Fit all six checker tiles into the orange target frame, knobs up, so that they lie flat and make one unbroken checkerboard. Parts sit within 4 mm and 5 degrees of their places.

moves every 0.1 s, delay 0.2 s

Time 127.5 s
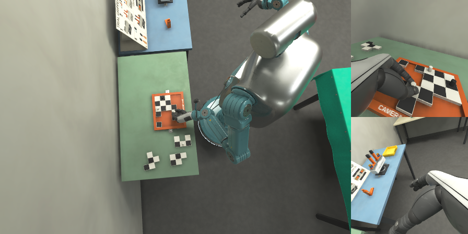C577 R590787478423559478500535594096t515488623i521606624m504606625e671784416 L494838336448566554572501569001t515464625i516440626m506456566e573783271

L500502500
hold
hold
Lt500496499i501504499
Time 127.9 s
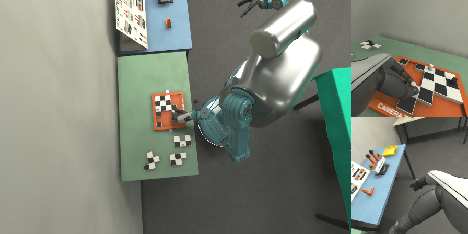C577 R590787478423559478500535594096t515488623i521606624m504606625e671784416 L494839336448566554572500569001t515464625i515440626m506456566e573783271

L500499500t500499500i500501500
Lt500501500i500499500
Lt500501500
Lt500502500i499498500
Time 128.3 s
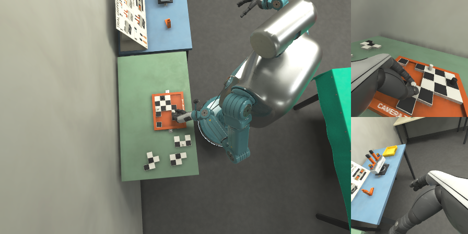C577 R590787478423559478500535594096t515488623i521606624m504606625e671784416 L494839337448566554572500569002t515465625i516439626m506456567e573783271

Lt500503500i499497500
Lt500507500i499495500m500500501
Lt500511499i500490499m500501503
L500499500i500492499m500501505
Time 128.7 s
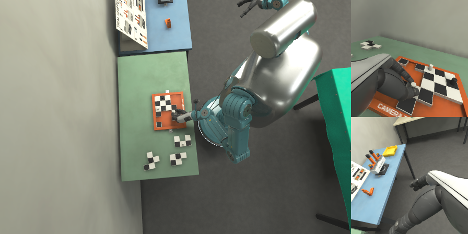C577 R590787478423559478500535594096t515488623i521606624m504606625e671784416 L494839337448566554572500569006t515467625i515437626m506456567e573783271

L500497500i500495500m500500505
L500493499m500500504
L501487498500499500500
L503484494500496500500e504495494
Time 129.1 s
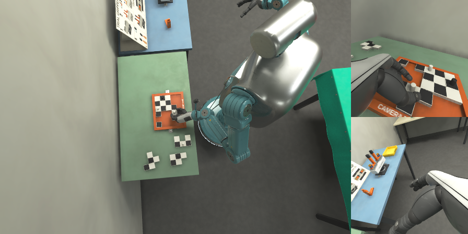C577 R590787478423559478500535594096t515488623i521606624m504606625e671784416 L494838336448566554572501569019t515477624i515428625m506457572e573783271

L506487484500492500500m500499501
L510492474500488499500
L513496467500483499500
L515499462499481499500e524493503
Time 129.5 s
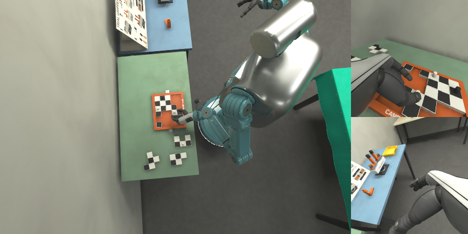C577 R590787478423559478500535594096t515488623i521606624m504606625e671784416 L495833331444566550566500575020t515477624i515428626m506457574e575781269

L515500460499480499500e522492503
L514500460499480499500e521492504
L514500460499480499500e520493505
L515500460499480499500e518494505
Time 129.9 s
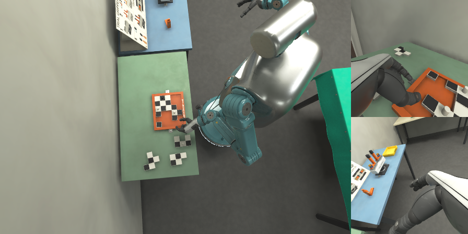C577 R590787478423559478500535594096t515488623i521606624m504606625e671784416 L501832315434568532544500590020t515478624i515428626m506456574e585777269

L515500461500480499500e516495505
L513501463500481499500e514496506
L512503467499483499500e510497506
L509505475499487499500
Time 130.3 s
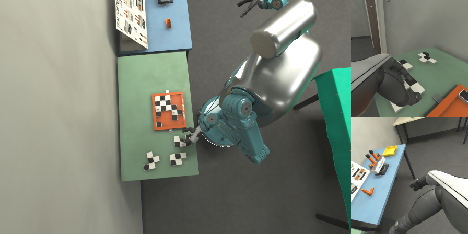C577 R590787478423559478500535594096t515488623i521606624m504606625e671784416 L507832297428569512516499599020t515478624i515428626m506456574e593774270

L505510486500493499500
L502512494500497499500
L500509498
L500504500
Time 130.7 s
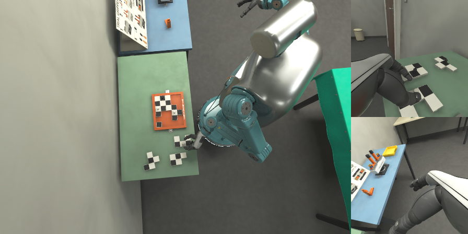C577 R590787478423559478500535594096t515488623i521606624m504606625e671784416 L510835288428570501501500600020t515478624i515428626m506456574e596773272

L500502501
hold
hold
hold
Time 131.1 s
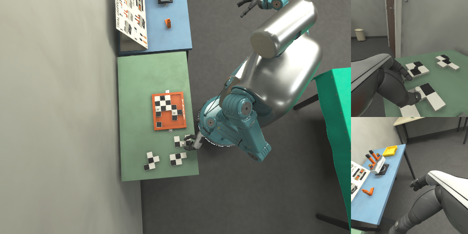C577 R590787478423559478500535594096t515488623i521606624m504606625e671784416 L510837287429570500501500600020t515478624i515428626m506456574e595774273

L498502500t500496501i500506500
L496505500
L494507500t500495500i500507500
L493509500t500494500i500507500
L495507500t500494500i500507500
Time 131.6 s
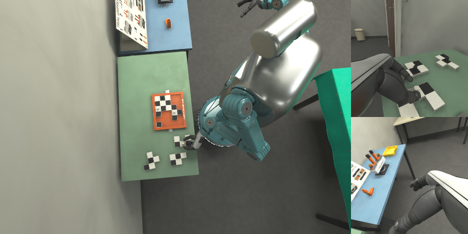C577 R590787478423559478500535594096t515488623i521606624m504606625e671784416 L509839288429570500501500600015t515474625i515433626m506456574e594775274

L497505500i501507500
Lt500494500i501507500
L500501500t500494500i501507500
Lt500499499
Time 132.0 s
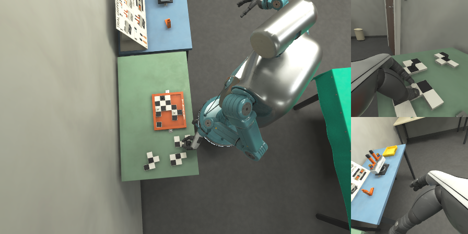C577 R590787478423559478500535594096t515488623i521606624m504606625e671784416 L507841288429570500501500600005t515469625i516441626m506456574e593777275

Lt501495498i501506498
Lt501491497i502509496m500500497
Lt501486496i502511495
Lt501487496m500500497
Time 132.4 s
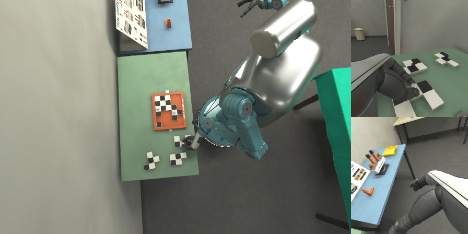C577 R590787478423559478500535594096t515488623i521606624m504606625e671784416 L507841287429570500501500600003t515468625i516444626m506456574e592777275

Lm500500497
Lt501490497i501510497m500500497
Lt501494499i501507498m500500497
L500499500t501495499i501506498m500500497
L500495500
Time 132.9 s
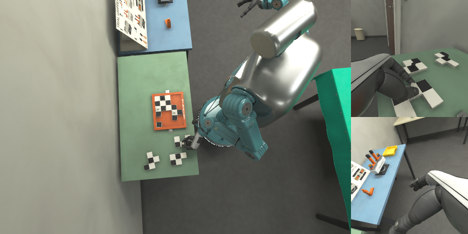C577 R590787478423559478500535594096t515488623i521606624m504606625e671784416 L507841288429570500501500600001t515466624i516444626m506456569e592777275

L500489500i501505499m500500499
L499478501m500500501e503494493
L498469504i500505498e503493493
L495473514e500501501
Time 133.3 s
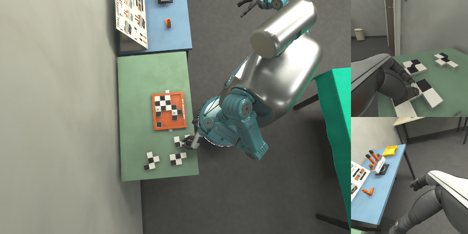C577 R590787478423559478500535594096t515488623i521606624m504606625e671784416 L507839288429570500501500600002t515467625i516443626m506456567e593776274

L491483524500501501500e495512512
L487493534e489521521
L484498540500501501500e483524526
L483500543i501506498e473524522
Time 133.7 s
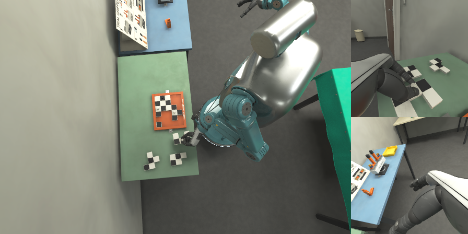C577 R590787478423559478500535594096t515488623i521606624m504606625e671784416 L505829293429570501501500600002t515467625i516443626m506456568e593777275

L484500542500501501500e472522521
L486502537m500500499e478518523
L489506531501501500500
L493511519
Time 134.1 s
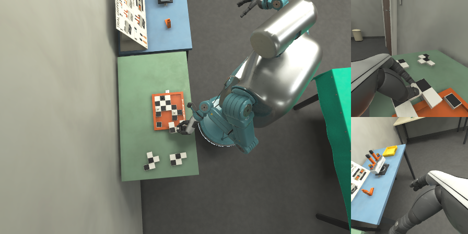C577 R590787478423559478500535594096t515488623i521606624m504606625e671784416 L498828310428569501502500600002t515467625i516444625m506456568e583787285

L497515508500501500500
L500514502
L500509501
hold
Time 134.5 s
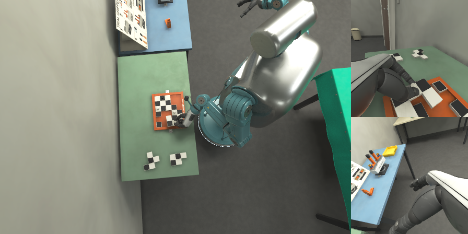C577 R590787478423559478500535594096t515488623i521606624m504606625e671784416 L495833319428569502503500600002t515467625i516444625m506456567e579791292

L500501500
hold
hold
hold
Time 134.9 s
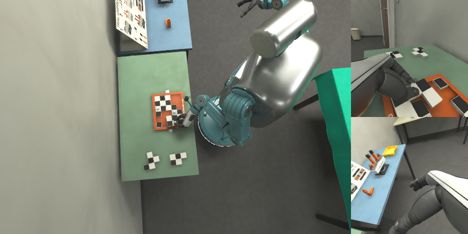C577 R590787478423559478500535594096t515488623i521606624m504606625e671784416 L495835320427569502503500600002t515467625i516444625m506456567e579791293

L500500500501501500500
L500501499502502499500
L500501499502503499500
L500502499502504499500
L499502499503505499500
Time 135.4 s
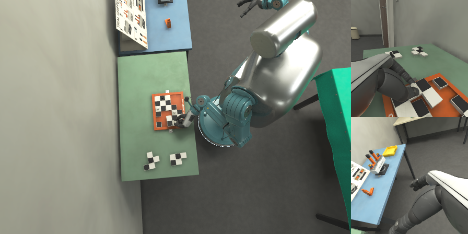C577 R590787478423559478500535594096t515488623i521606624m504606625e671784416 L495835319428569504505499600002t515467625i516444625m506456567e579791291

L499501499503504499500
L499502499
L500504500
L500505500
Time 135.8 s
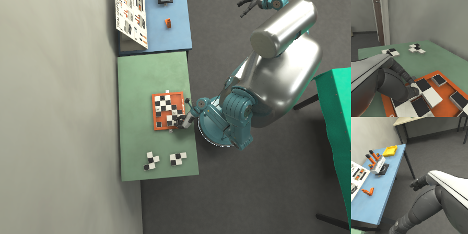C577 R590787478423559478500535594096t515488623i521606624m504606625e671784416 L495836319429570511511495599002t515467625i516444625m506456567e579790288

L501505500
L501505500
L500504500
L500503500
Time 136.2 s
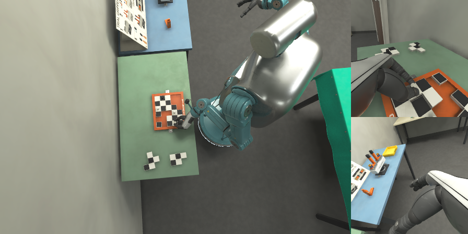C577 R590787478423559478500535594096t515488623i521606624m504606625e671784416 L495838319429570512511495599002t515467625i516444625m506456567e579790288

L500502500
L500501500
hold
hold
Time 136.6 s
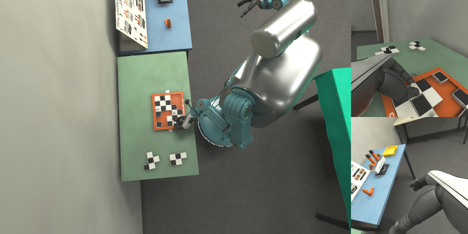C577 R590787478423559478500535594096t515488623i521606624m504606625e671784416 L495839319429570512511495599002t515467625i516444625m506456567e579790288

Lt500497499i500503499
L500499500t499500500i500500501
Lt500501500i500499500
Lt500502500i500499500
Lt501502500i500498499
Lt501503500i500497500
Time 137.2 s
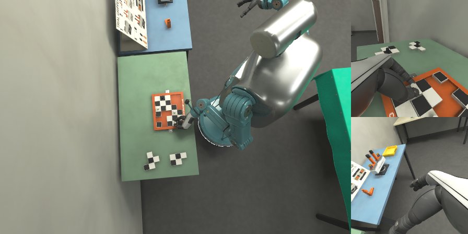C577 R590787478423559478500535594096t515488623i521606624m504606625e671784416 L495839319429570512511495599004t514468625i516443626m506456567e579790288

Lt500507500i499490500m500500502
Lt500509500i499487500m500499503
Lt500506500m500499503
L500498500i500495500m500500502
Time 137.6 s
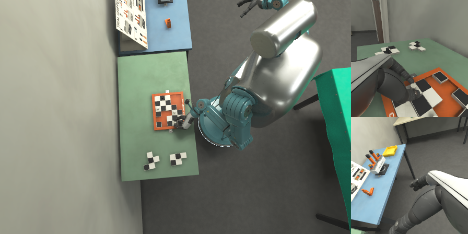C577 R590787478423559478500535594096t515488623i521606624m504606625e671784416 L495839319429570512511495599012t515473625i516436626m506456568e579790288

L500493500m500500502e499499496
L500487498m500500502e500499495
L501483494500498500500m500500502e502498496
L503486485499493500500e504498499
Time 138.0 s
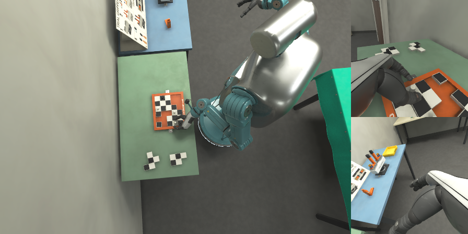C577 R590787478423559478500535594096t515488623i521606624m504606625e671784416 L495837319430570512511495599021t515478625i515429626m506455571e579790288

L504491476499488500500e505499502
L505497468499483500500m500501501e505500504
L505499463499481499500
L506500461499480499500m500501501
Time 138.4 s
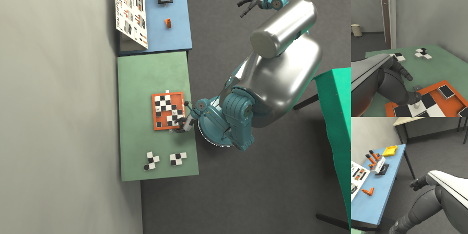C577 R590787478423559478500535594096t515488623i521606624m504606625e671784416 L496832311429570503499495600021t515478625i515429626m506455572e581789287

L506500461499480499500m500500501
L506500461498480498500
L505500460498480498500e495503503
L505500460499480499500e492503502
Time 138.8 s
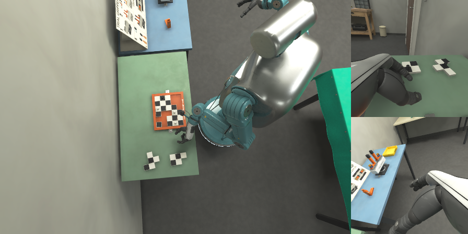C577 R590787478423559478500535594096t515488623i521606624m504606625e671784416 L498832294432571482470497595020t515478625i515429626m506456574e583789289

L504500462499480499500e491504503
L504502467499483499500e491504504
L503505475499487499500e492503503
L502509485500492499500
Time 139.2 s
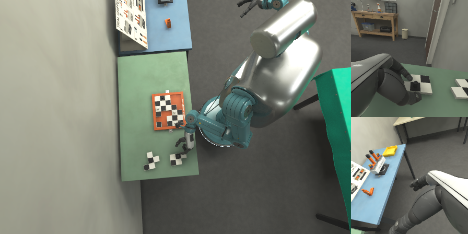C577 R590787478423559478500535594096t515488623i521606624m504606625e671784416 L500832277442572462445499583020t515478625i515429626m506456574e580790290

L501511493
L500509498
L500505500
hold
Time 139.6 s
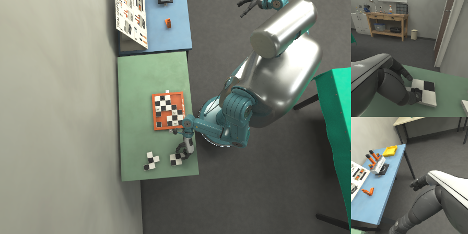C577 R590787478423559478500535594096t515488623i521606624m504606625e671784416 L501836271447573457437500577020t515478625i515429626m506456574e578791291

hold
L498502499t500497500i500502500
L496505498500499500500t500493500i500506500
L495508497
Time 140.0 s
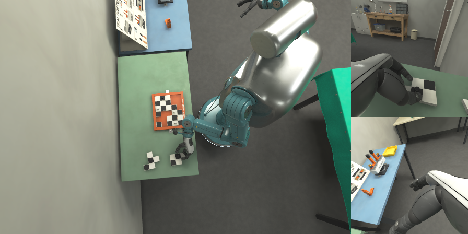C577 R590787478423559478500535594096t515488623i521606624m504606625e671784416 L501837271447573457437500578020t515478625i515429626m506456574e578791291

L496510497t500494500i500506500
L497508498t500494500i500506500
L498505499t500494500i500506500
Lt500494500i500507500
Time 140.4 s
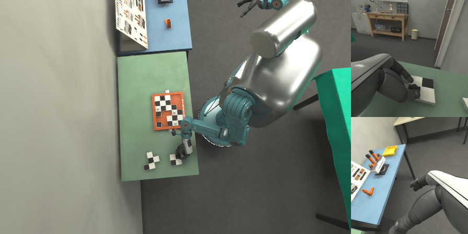C577 R590787478423559478500535594096t515488623i521606624m504606625e671784416 L500841270447573456436500577010t515471625i516435626m506456574e576792292

Lt500494500i501507500
Lt500497499i501504499
Lt500494498i501506498
Lt501490496i502509496m500500497
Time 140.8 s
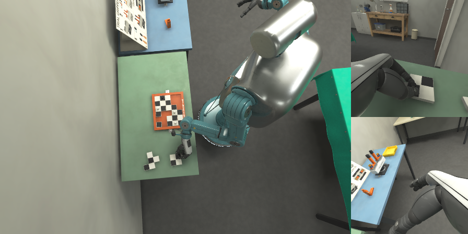C577 R590787478423559478500535594096t515488623i521606624m504606625e671784416 L499841270447573456436500577002t515466625i516441627m506456574e575792292

Lt501488496i502511496
L500500500m500500497
Lm500500497
Lm500500497
Lm500500497
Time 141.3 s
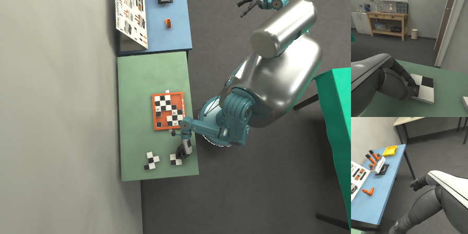C577 R590787478423559478500535594096t515488623i521606624m504606625e671784416 L499841269447573456436500577001t515464624i517442626m506456571e575792292

L500499500
L500495500t501492497i501509497m500500497
L500489500t501492498i500508498m500500497
L500478501t501493498i500507498m500500497e502498494
L500470504499502500500m500499498e503497492
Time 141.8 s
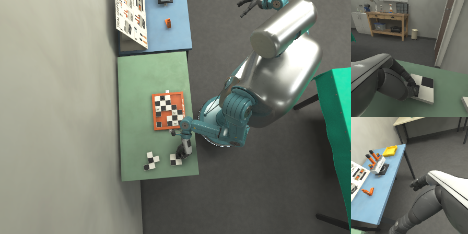C577 R590787478423559478500535594096t515488623i521606624m504606625e671784416 L499841269447573456436500577001t515465624i516442626m507456567e575792292

L501474511499506500500t501494498i501507498
L501483518499511501500
L500492526499515501500i501506498m500501501
L500498531499518501500
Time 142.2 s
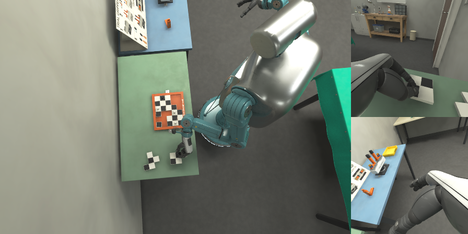C577 R590787478423559478500535594096t515488623i521606624m504606625e671784416 L499831272445572458439500579002t515465624i516442626m507455564e577791290

L501500532500519501500e511493491
L501500532500520501500m500500501e509493489
L501500532500520501500t501494499e507493490
L501500533500519501500e505494491
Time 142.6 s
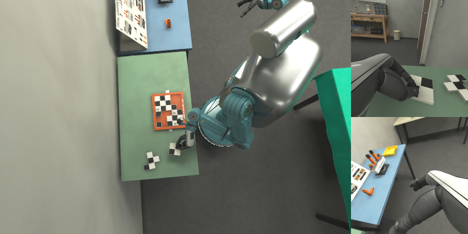C577 R590787478423559478500535594096t515488623i521606624m504606625e671784416 L499828284436571472460500592001t515465624i516442626m507456565e582789287

L500500533500519501500
L500500533500520501500
L500500533500520501500
L500500533500519501500
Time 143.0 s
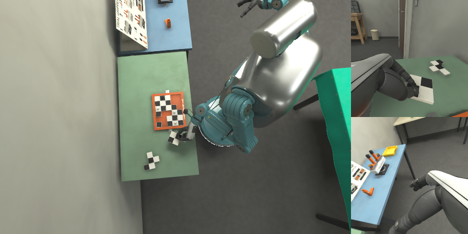C577 R590787478423559478500535594096t515488623i521606624m504606625e671784416 L499828299430570491487500599002t515465625i516442626m507456566e584786283

L499501532501519501500e494497489
L499501532501520501500e492497488
L499500532501520501500e491497489
L500500532500519501500e491498491
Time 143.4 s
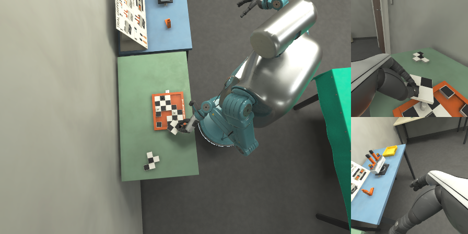C577 R590787478423559478500535594096t515488623i521606624m504606625e671784416 L499829314429569511516500599001t515465625i516442626m507456566e584785280

L499500533500519501500e489500492
L499500533501520501500
L498499533501520501500
L499499532501520501500
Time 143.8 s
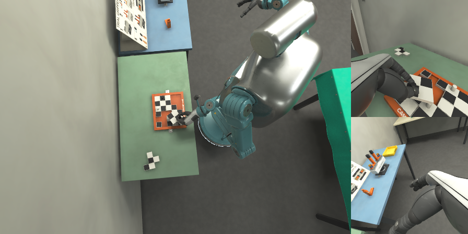C577 R590787478423559478500535594096t515488623i521606624m504606625e671784416 L500829328434569531543501590001t515465625i516442626m507456566e579784277

L499500532501519501500
L498501532501519500500
L498502529501517500500e479502496
L499505523501514500500
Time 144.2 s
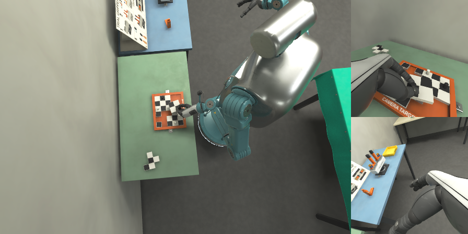C577 R590787478423559478500535594096t515488623i521606624m504606625e671784416 L500829343444567549567501575001t515465625i516442626m507456566e574785274

L499511514501509500500
L500516507
L500514502
L500508500500500500500
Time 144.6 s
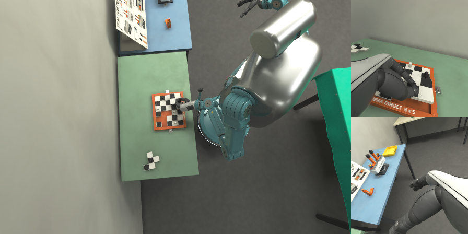C577 R590787478423559478500535594096t515488623i521606624m504606625e671784416 L499831353455567560580500560001t515465625i516442626m507456566e567786274

L500503499
hold
L500500500
hold
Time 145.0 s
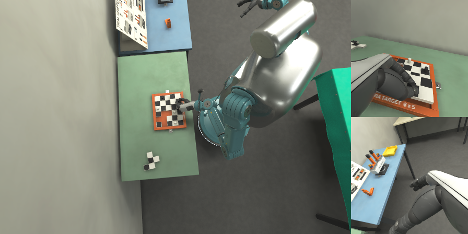C577 R590787478423559478500535594096t515488623i521606624m504606625e671784416 L499835354456567560581500559001t515465625i516442626m507456566e567786275

hold
L500501500
L501501500500501500500
L502502500
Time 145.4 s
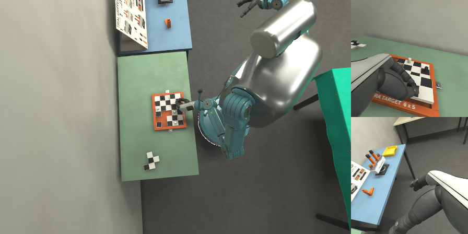C577 R590787478423559478500535594096t515488623i521606624m504606625e671784416 L499835354456567560581500559001t515465625i516442626m507456566e567786275

L502502499
L501503500
L501504500
L500505500
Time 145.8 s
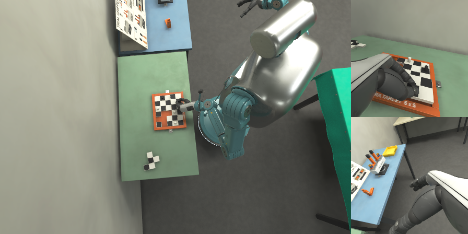C577 R590787478423559478500535594096t515488623i521606624m504606625e671784416 L500836354456567560581500559001t515465625i516442626m507456566e567786275

L500505500
L500505500
L500504500
L500503500
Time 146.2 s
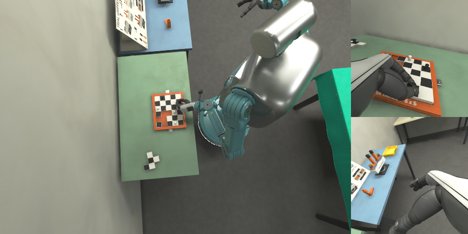C577 R590787478423559478500535594096t515488623i521606624m504606625e671784416 L500838354456567560581500559002t515465625i516442626m507456566e567787275

L500502500
hold
hold
Lt501496499i500504499
